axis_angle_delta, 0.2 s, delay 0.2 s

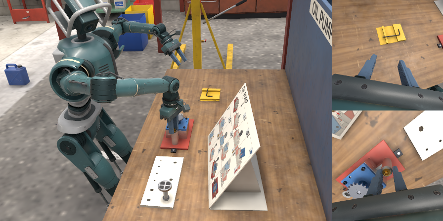R 449 -206 946, 1 1 -100, -42 -91 -1, 24. L 413 346 1019, 58 -28 -76, -43 -90 -1, 51. Base. Camera 679 -1374 1743, -18 84 -51, 98 17 -8

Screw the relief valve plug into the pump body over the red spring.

right position: 0.0 0.1 0.0; rotation: -0.01 -0.01 1.00 55.1
left position: 0.0 0.0 0.0
base: 0.0 0.0 0.0
